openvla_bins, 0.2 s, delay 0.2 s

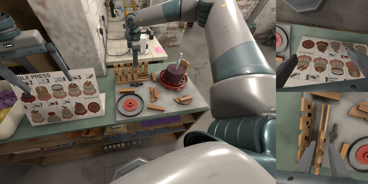R -19 -199 726, 0 64 76, 17 75 -64, 33. L -333 -35 387, 0 65 76, -90 33 -28, 128. Base. Camera 609, 0 -64 -76

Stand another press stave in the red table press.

128 136 138 128 126 125 65 128 128 128 128 128 128 255 128 128 128
